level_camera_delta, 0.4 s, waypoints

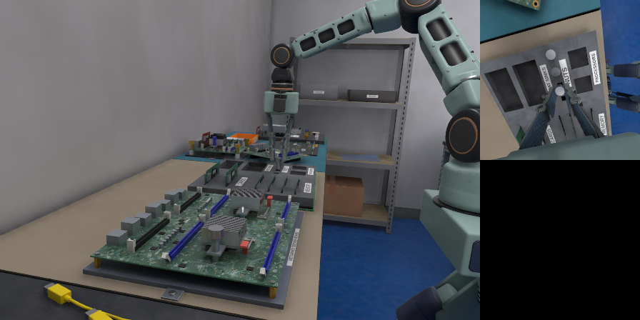R 122 199 1043, 0 100 0, 98 0 -22, 20. Base. Camera 252, 1 21 98, 100 -3 0

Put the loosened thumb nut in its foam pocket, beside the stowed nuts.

R501518500500500500492
